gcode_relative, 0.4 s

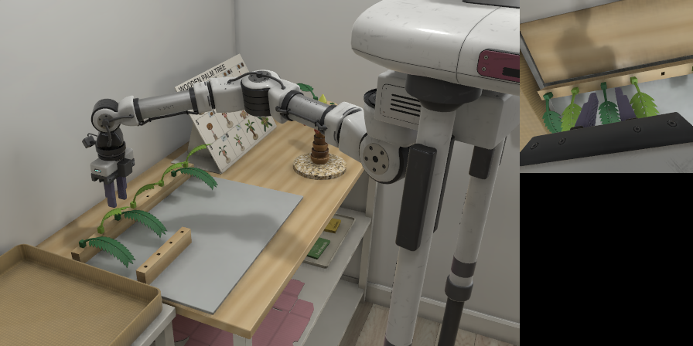R 864 217 104, 3 1 -100, 30 -95 0, 32. Base. Camera -159 865 774, 57 -68 -46, -76 -64 -1

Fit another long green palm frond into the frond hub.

G91 G1 X-0.2 Y5.1 Z-5.7 A0.3 B0.0 C-1.3 S31.9
